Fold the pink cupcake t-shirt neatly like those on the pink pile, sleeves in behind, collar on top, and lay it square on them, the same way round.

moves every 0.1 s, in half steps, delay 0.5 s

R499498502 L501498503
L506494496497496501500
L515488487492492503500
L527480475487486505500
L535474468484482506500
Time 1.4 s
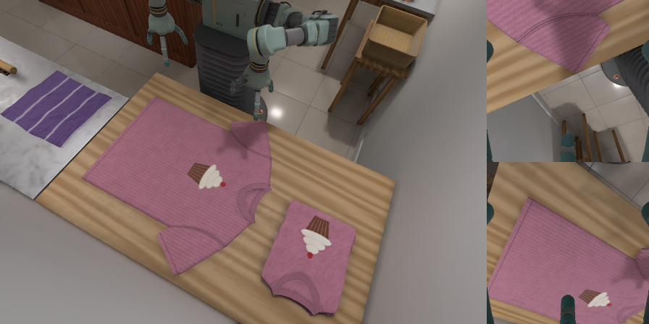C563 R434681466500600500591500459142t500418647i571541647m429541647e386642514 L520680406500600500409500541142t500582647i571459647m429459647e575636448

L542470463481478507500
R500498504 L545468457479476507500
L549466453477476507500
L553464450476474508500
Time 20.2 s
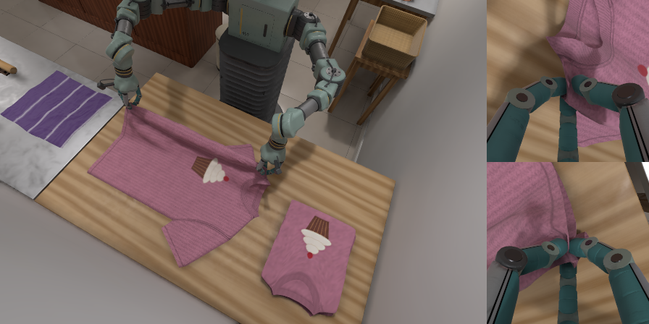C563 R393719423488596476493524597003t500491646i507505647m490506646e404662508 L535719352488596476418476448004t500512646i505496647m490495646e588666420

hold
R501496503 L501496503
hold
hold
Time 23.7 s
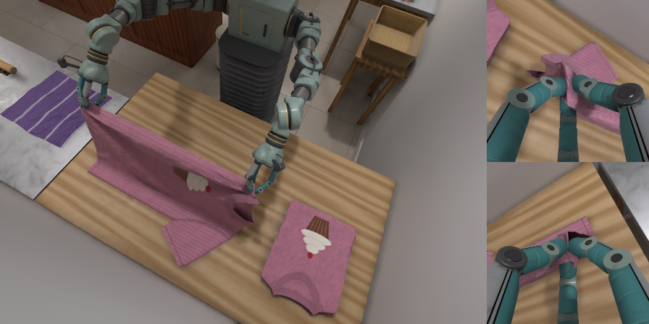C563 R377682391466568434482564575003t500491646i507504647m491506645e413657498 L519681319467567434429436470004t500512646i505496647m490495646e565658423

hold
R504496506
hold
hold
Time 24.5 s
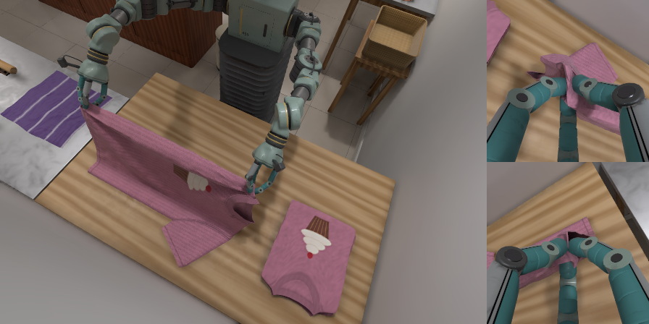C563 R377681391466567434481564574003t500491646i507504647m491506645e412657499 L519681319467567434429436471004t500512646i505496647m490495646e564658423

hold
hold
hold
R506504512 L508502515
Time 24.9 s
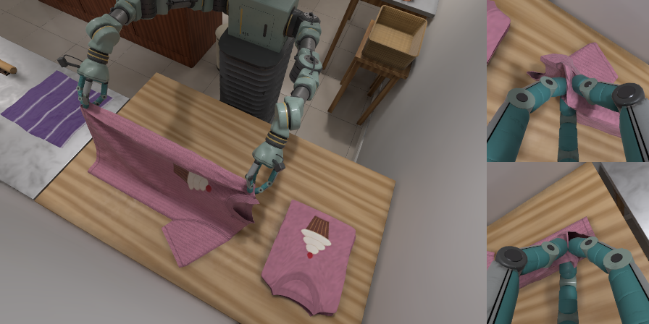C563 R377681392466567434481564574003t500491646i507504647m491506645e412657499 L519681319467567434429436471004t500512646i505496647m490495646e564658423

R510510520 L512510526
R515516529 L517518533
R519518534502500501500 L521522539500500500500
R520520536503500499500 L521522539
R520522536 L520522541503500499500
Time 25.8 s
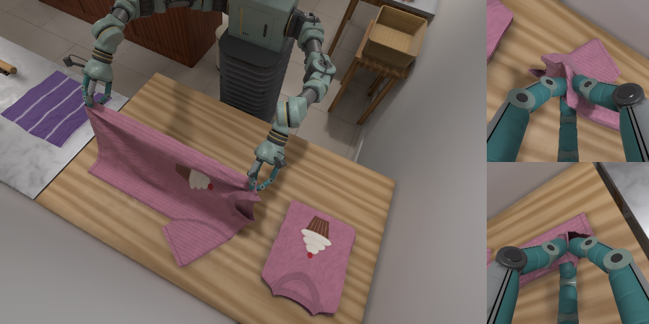C563 R379684396466567434481564575003t500491646i507504647m491506645e408657503 L521684324467567434429436471004t500512646i505496647m490495646e577660421

R522528542503500499500 L524530543503500499500
R522530542 L524532543503500499500
R521532544504500497500 L524532543
R523534544 L521534544503500499500
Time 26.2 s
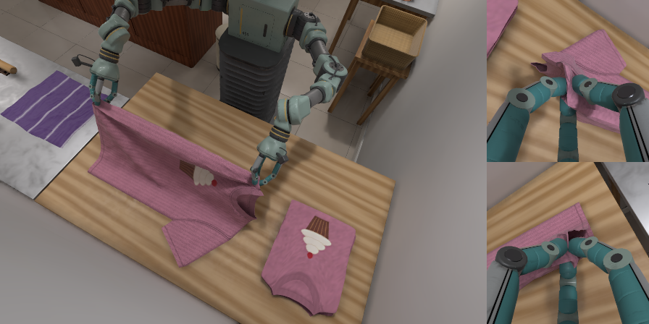C563 R382689402467568435482563575003t500491646i507504647m491506645e403659511 L525689330467568435429437470004t500512646i505496647m490495646e590663421

R523536544504500497500 L523534544503500499500e538524505
R523536544 L523536544504500497500e535526506
R523538544503500499500 L523536544504500497500
R523538544504500497500 L523538544
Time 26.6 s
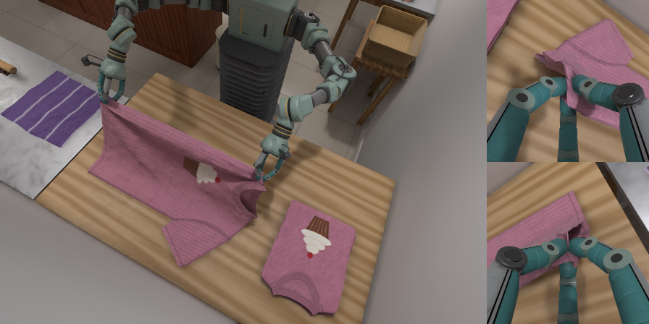C563 R386695408467569436482562576003t500491646i507504647m491506645e400661517 L528695337468569435429437469004t500512646i505496647m490495646e599665422

R523540544 L523538544503500499500
R522540546504500497500 L525540545504500497500
R522540546504500497500 L524542547505500498500
R522540546 L524542547505500498500
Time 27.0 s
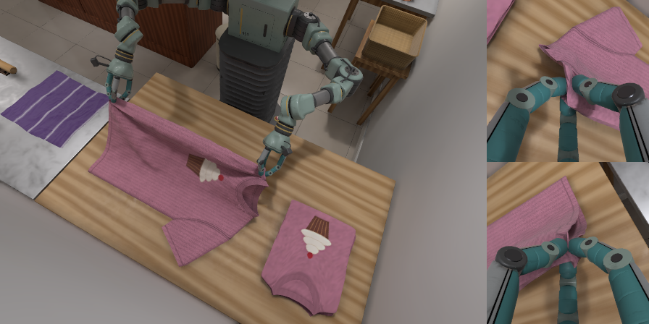C563 R389701415468570437483561577003t500491646i507504647m491506645e397663523 L531701344469571437428439468004t500512646i505496647m490495646e606668424

R523542544505500498500 L522542546
R525542545 L523542544504500497500
R525542545505500498500 L523542544504500497500
R523540544 L523540544505500498500
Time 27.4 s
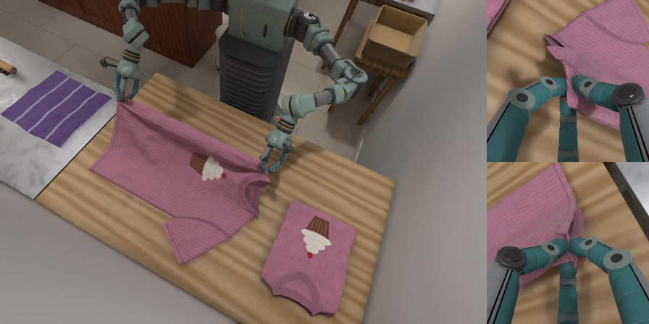C563 R392707421468572438483560578003t500491646i507504647m491506645e395665527 L535707350469572438427440467004t500512646i505496647m490495646e611671425

R523540544504500497500 L523540544
R521542544504500497500 L524540543505500498500
R521542544505500498500 L522540542
R521542544505500498500 L522542542505500498500
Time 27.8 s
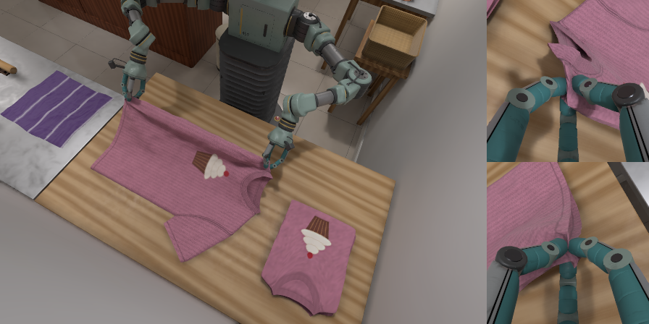C563 R396714429469574440484558580003t500491646i507504647m491506645e393668531 L538714357470574439427441465004t500512646i505496647m490495646e617674427

R520540541505500498500 L522542542504500497500
R521540539504500497500 L523540540505500498500
R521538539504500497500 L520540541
R520538541504500497500e498512513 L521538539505500498500
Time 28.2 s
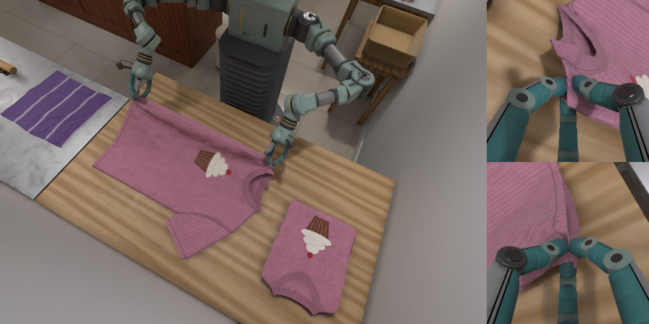C563 R400722436470575441485557581003t500491646i507504647m490506646e392672537 L542722365471575441426443464004t500512646i505496647m490495646e623677430

R519534538505500498500e497510512 L519536538504500497500
R519534538505500498500e499508511 L519534538504500495500
R519532538505500498500e498510514 L520530536504500497500
R519532538504500497500e498512513 L519530538505500498500e515512510
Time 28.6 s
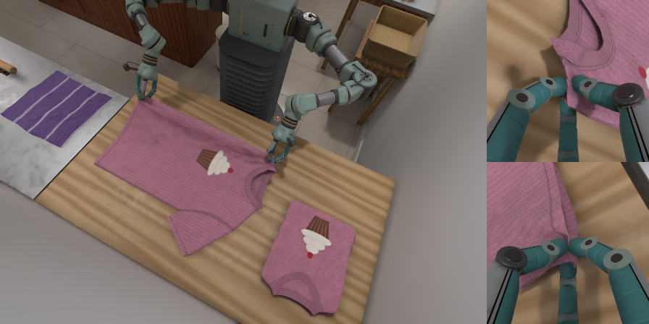C563 R402728442471577443485555582003t500491646i507504647m490506646e391674539 L545728370471577443426445463004t500512646i505496647m490495646e626679432

R518526536504500497500 L518526536505500498500
R518522536504500497500 L518520536
R517522535504500497500 L517522535504500497500
R518522536504500497500 L517522535504500497500
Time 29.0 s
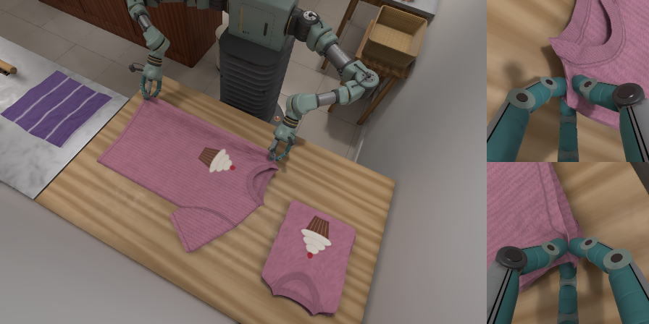C563 R406735449472579446486553584003t500491646i507504647m490506646e390676543 L548735377473579445425447461004t500512646i505496647m490495646e630682434

R518518531504500497500 L516518532
R517516528 L515516529503500499500
R512510521503500499500 L511510523503500499500
hold
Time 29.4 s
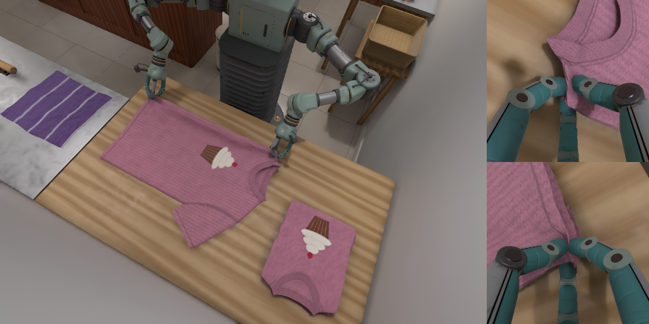C563 R409740454473581447487551585003t500491646i507504647m490506646e390678545 L551740383473581447424449460004t500512646i505496647m490495646e633683436

hold
hold
hold
hold
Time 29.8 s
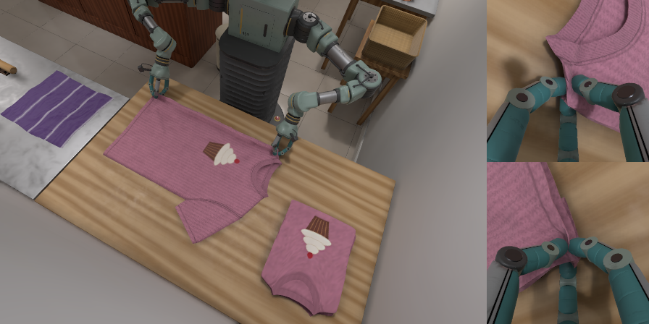C563 R411743459474582448487550586003t500491646i507504647m490506646e390679547 L553743387474582448424450459004t500512646i505496647m490495646e635684438

hold
R498496499
hold
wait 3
R501498503t500520488i474484478m523486483 Lt500479488i473517477m525514481
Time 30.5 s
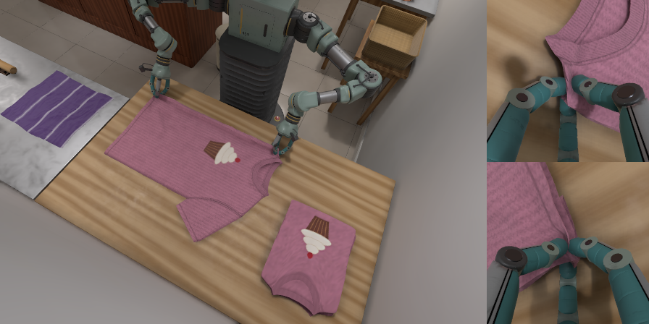C563 R412743459474582449487550586003t500491646i507504647m490506646e390679548 L553743388474582449424450459004t500512646i505496647m490495646e635684438

Rt500506494i489493489m510494492 Lt500492494i489507489m512506491
Rt500490499i507504497m494503499 Lt500507499i509496497m495497498
Rt500484500i514508499m488506501 Lt500513500i516492499m489493500
Rt500483502i516510501m487508502 Lt500514501i518490500m487492501
Rt500490502i512507502 Lt500509501i513493502m490494502
Rt500497501i505503501m496502501 Lt500502501i505497501m496497501
Rt500501500i500500501 Lm500500501
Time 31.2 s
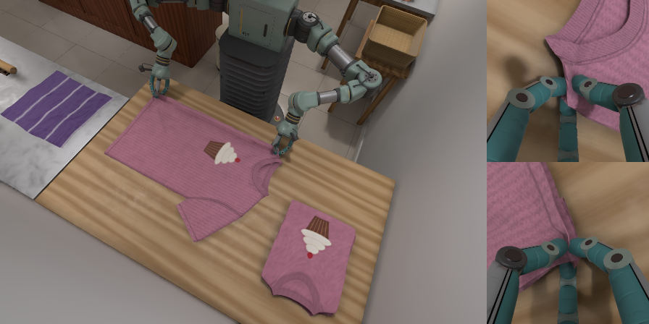C563 R411743459474582449487550586003t500491646i507505647m490506646e390679547 L553743388474582449424450459004t500512646i505496647m490495646e635684438

Lt500499500
Ri499499500m501500500 L502498501
R498496504
L504496500
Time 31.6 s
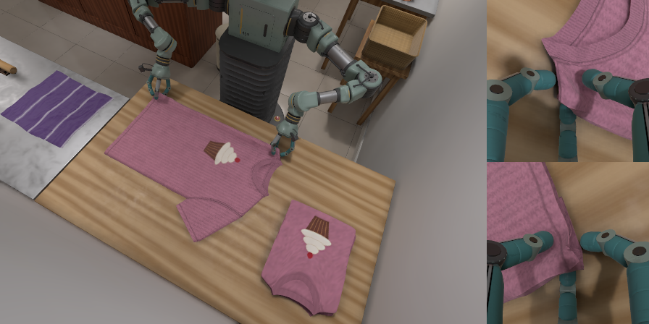C563 R411743459474582449487550586034t500474646i521512646m479512646e390679548 L553743388474582449424450459033t500526646i521488646m479488646e635684438

R497496507 L506496501
R497496507 L508494502
R497496507 L510496503
R496496509 L510496503
R495496511 L513496502502500501500
R492496516503500499500 L516496503503500499500
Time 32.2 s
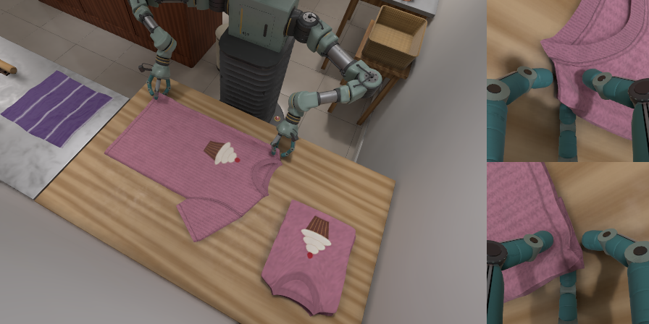C563 R411743459474582449487549586033t500475646i521512647m479513646e390679548 L554743388474582449423450459034t500525646i522487647m479488647e636684438

R488496521505500498500 L522496504505500498500
R485496526506500496500 L529496505
R484496528 L533498505506500496500
R485496531504500497500 L533496505
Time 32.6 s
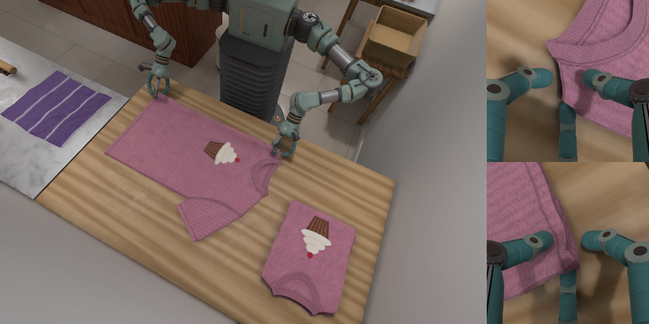C563 R410743460474582449487550586033t500475646i521512647m479513646e390679549 L555743388474582449424450459034t500525646i522487647m479488647e637684439

R486492529506500496500 L531494504506500496500
R486490524509500495500 L530490501509500495500
R487488518509500495500 L522488500509500495500
hold
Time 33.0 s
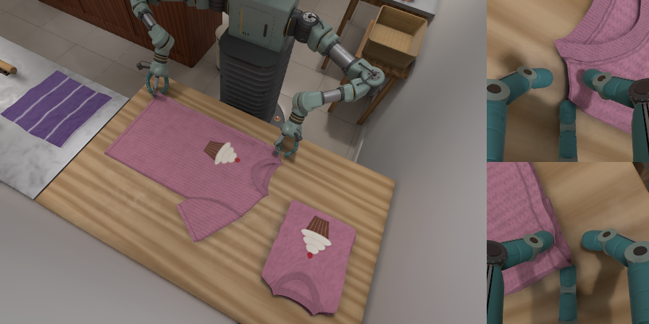C563 R409743463475583451487548587033t500475646i521512647m479513646e390679552 L558743388475583450423452458034t500525646i522487647m479488647e639683440

hold
hold
hold
R498476490504500500500t500492500i508505500m492504500 L498478495504500497500t500508500i507496500m492496500
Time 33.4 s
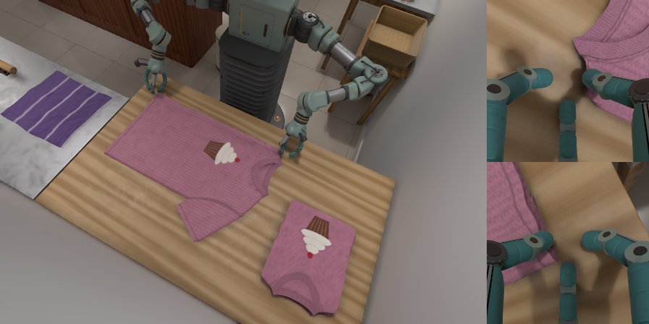C563 R406742468476585453488545588033t500475646i521512647m479513646e390679557 L563743389476585453422455456034t500525646i522487647m479488647e642682443

R498458477509500495500t500485500i513508500m487507500 L494458486509500495500t500515500i513493500m486492500
R496444462514500494500 L489444477514498494500
R496448454518498491500m492505500e503458435 L485446471517498493500
R494452448520498490500e506456423 L484452468520498490500i503498500
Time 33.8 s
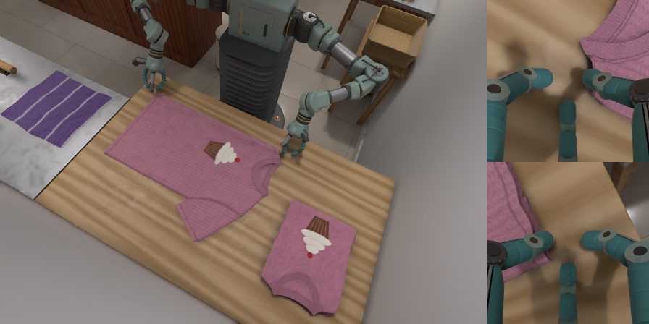C563 R405742469478587456489543590033t500475646i521512647m479513646e390678558 L565742389478587456422457455034t500525646i522487647m479488647e642682443

R495456442523498489500e510456416 L482456464523498489500
R494460439523498489500 L481460462524498487500
R496464436525498490500 L479464461524498487500
R494466435526498488500 L480468459524498487500
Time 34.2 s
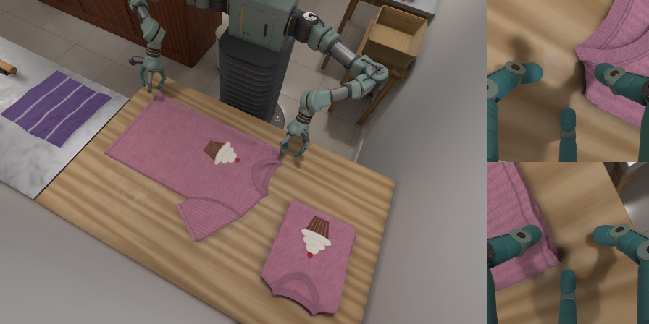C563 R405736465480589460490539592059t500461647i532519647m468519647e390676555 L564736386480589460421461453060t500538647i533481647m467481647e640679441

R494470435526498488500 L480470459524498487500
R494474435524498487500 L482474460524496487500
R495478437523498489500 L481476462523498489500
R495482442520498490500 L482482464523498489500
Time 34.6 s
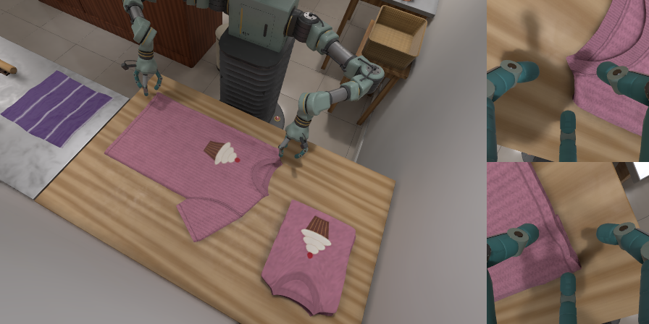C563 R404729454486595473491526596063t500460646i534520647m466520647e392667538 L561729380487595473419474447064t500540646i534480647m465480647e628673433

R497484447520498490500 L483484467520498490500
R496490454518498491500 L485490471518498491500
R497494461514498494500 L487492476514498494500
R499496475509500495500
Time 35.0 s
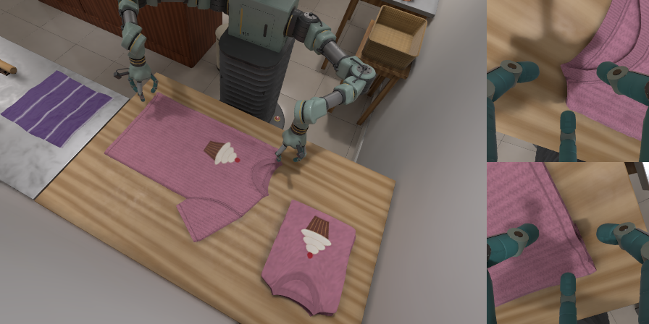C563 R403725444493599487491512599063t500460646i534520647m466520647e397663522 L558725373494599487419487443064t500540646i534480647m465480647e615668427

hold
L499496502
hold
hold
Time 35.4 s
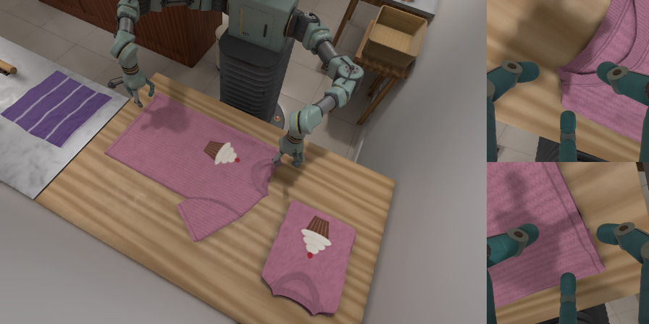C563 R402724437499600497490503599063t500460646i534520647m466520647e403661511 L556724368498600497419497442064t500540646i534480647m465480647e605666424

hold
hold
R501498503
B506500499
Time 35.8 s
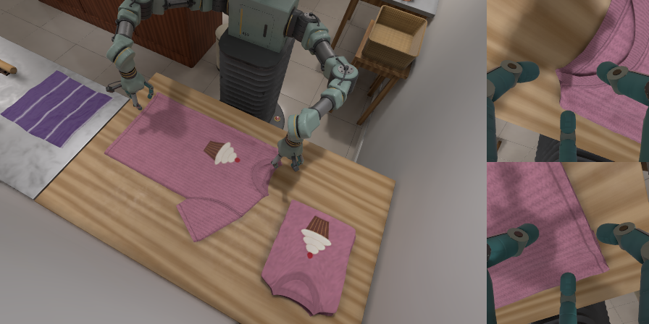C563 R402723434500600500490500600063t500460646i534520647m466520647e406661505 L555724367499600500419499441064t500540646i534480647m465480647e600665422

B516500497
B528500495
L496504494501500498500 B537500494
B544500493
B548500492
B549500491
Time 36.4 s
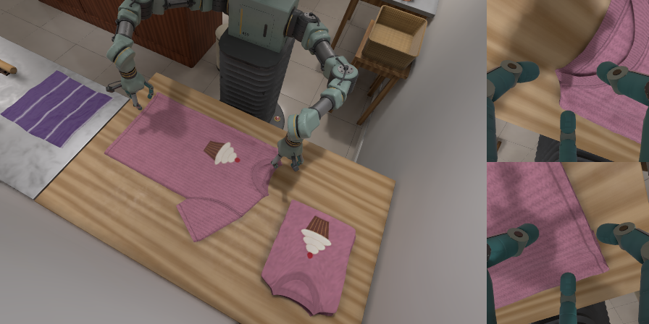C563 R402723434500600500490500600063t500460646i534520647m466520647e405661503 L554723366499600499419499441064t500540646i534480647m465480647e599665420

B546499492
B539499493
B530500495
B519500497
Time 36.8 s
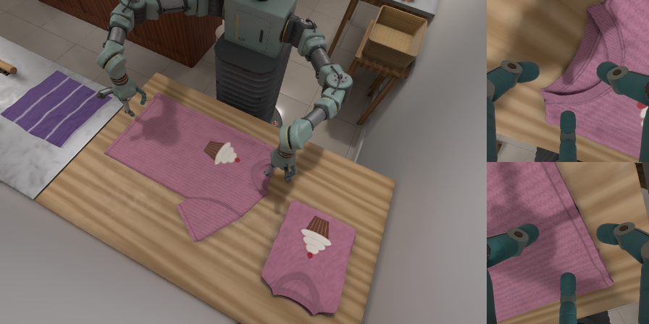C563 R395724423500600500492500600063t500460646i534520647m466520647e401661494 L546724354500600500418500443064t500540646i534480647m465480647e591665409

B509500499
hold
hold
hold
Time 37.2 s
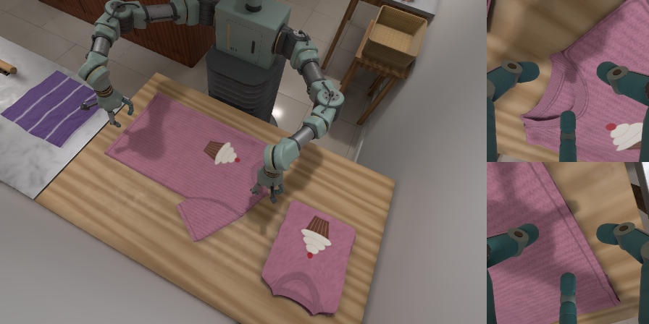C563 R383724408500600500494500600063t500460646i534520647m466520647e390661479 L533724335500600500417500445064t500540646i534480647m465480647e580665388

hold
hold
hold
hold
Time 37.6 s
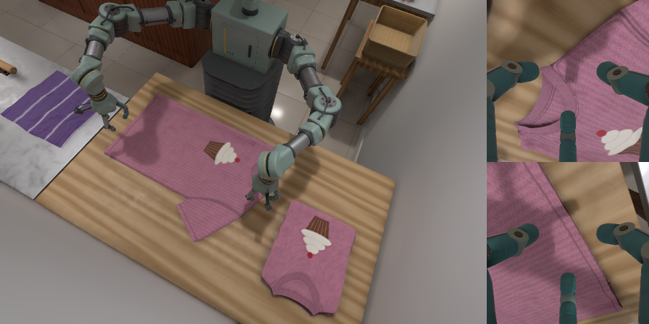C563 R382723407500600500495500600063t500460646i534520647m466520647e389661478 L532723333500600500417500445064t500540646i534480647m465480647e579665386

hold
hold
hold
R501500503 L501500503
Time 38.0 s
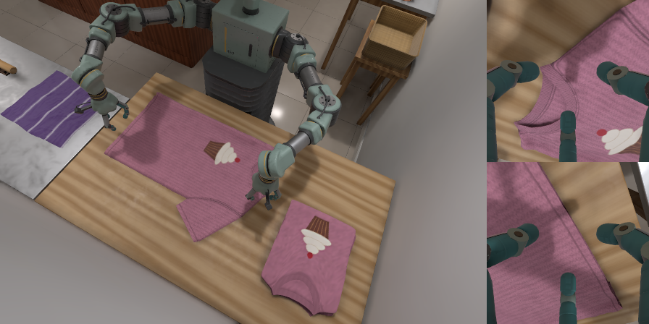C563 R381724406500600500495500600063t500460646i534520647m466520647e389661477 L531724332500600500417500445064t500540646i534480647m465480647e578665386

R501510503 L499510502
R501522503 L499522502
R501538503 L497536501
R501548503 L496546500
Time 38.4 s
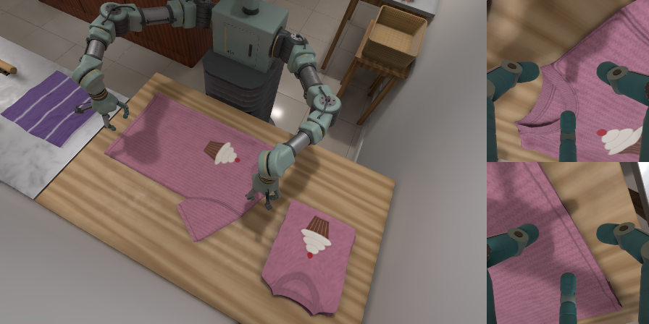C563 R382723406500600500495500600063t500460646i534520647m466520647e389661477 L531724332500600500417500445064t500540646i534480647m465480647e579665386

R501554503 L496554500
R501558503 L496558500
R500558504 L496558500
R500556504 L496556500
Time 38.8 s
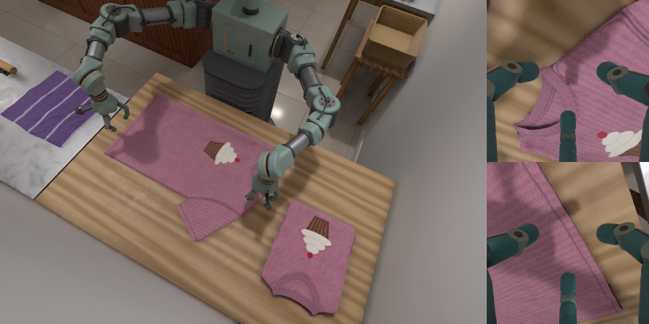C563 R382727406500600500495500600063t500460646i534520647m466520647e389663477 L531727332500600500417500445064t500540646i534480647m465480647e578667386

R500548504500498500500 L496548500
R501542503 L496542503
R501526503 L497526501
hold
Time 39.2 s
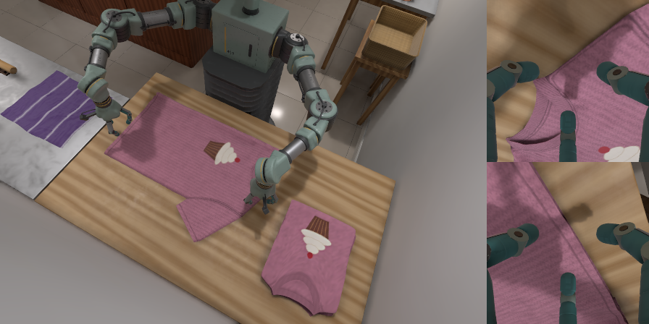C563 R381735406500600500495500600063t500460646i534520647m466520647e388667477 L530735332500600500417500445064t500540646i534480647m465480647e578671385

hold
hold
hold
hold
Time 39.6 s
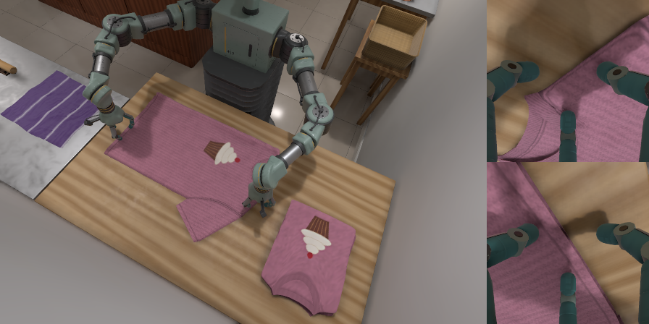C563 R381744406500600500494500600063t500460646i534520647m466520647e388672476 L530744331500600500417500445064t500540646i534480647m465480647e576677384

hold
L500496504
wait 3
R502500501 L501500503
R502504501 L501504503
R502506501 L501506503
R501506503 L501508503502500501500
R499506502 L501508503
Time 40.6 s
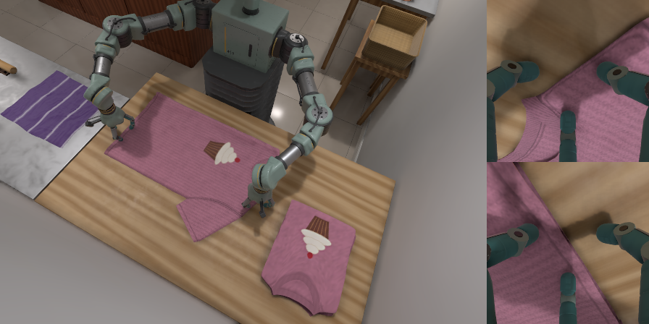C563 R381744407500600500494500600063t500460646i534520647m466520647e388673476 L529744331500600500417500445064t500540646i534480647m465480647e576677384

R499506502 L501506503
L501504503
R501504503500502500500
hold
hold
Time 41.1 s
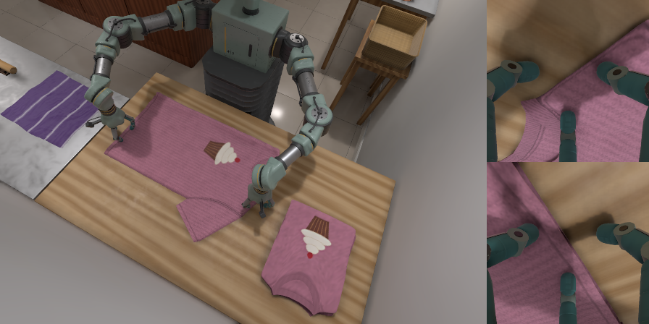C563 R381745406500600500494500600063t500460646i534520647m466520647e388674476 L529745331500600500417500445064t500540646i534480647m465480647e576678384

hold
R503502504t500504500i496498500m503497500 L502502505t500496500i496502500m503502500
R505502504t500505500i496497500 L501502507t500495500m504503500
R506502505i496497500m503497500 L502502510i496503500
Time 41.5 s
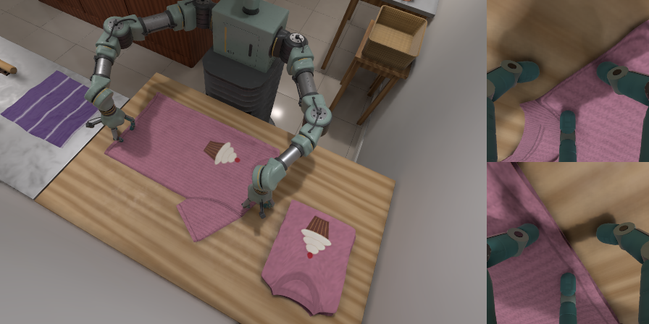C563 R381746406500600500494500600063t500460646i534520647m466520646e388674476 L529746331499600501416500445063t500540646i534480647m466480647e576678384

R507502508t500505500i496497500m503497500 L502502510t500495500i496503500m504503500
R507502508t500505500i495498500m503497500 L502502510t500495500i496503500m504503500
R507502508i495498500m503498500 L502502510i496502500
R508502506500500500500t500505500i495498500m503498501 L502502510t500495500i495502500m504502500
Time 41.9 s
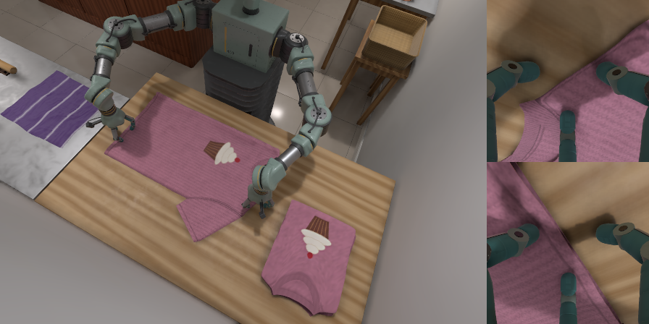C563 R382746406500600500495500600061t500461646i533519647m467520646e388674476 L529746332499600501416500445061t500538646i533481647m467480646e576678384

R508502506t500505500i496497500m503498501 L502502510t500495500i496502500m503502500
R510502507i496497500m503498501 L502502510i496502500m503502500
R509502509t500505500i496497500m504497500 L502502510t500495500i496503500m503502500
R509502509t500505500i496497500m504497500 L502502510t500495500i496503500m503502501
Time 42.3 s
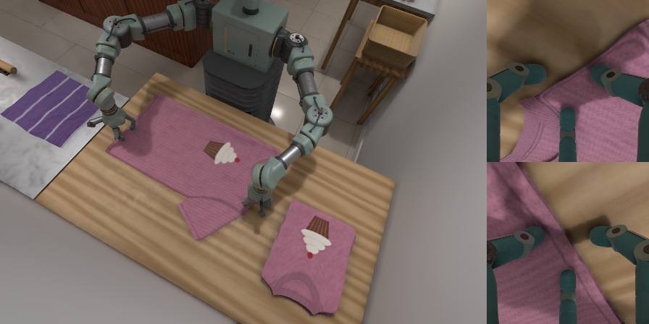C563 R383746407500600500495500600049t500467646i527516647m471517646e387674477 L529746333499600501416500445049t500532646i528484647m471483646e577678385

R507502508i495498500m503497500 L501502512i496502500m503502501
R508502506t500505500i495498500m503498500 L501502512t500495500i495502500m503502501
R508502506t500505500i495498500m503498500 L501502512t500495500i495502500m503503500
R510502507i495497500m503498501 L501502512t500495500i496503500m503503500
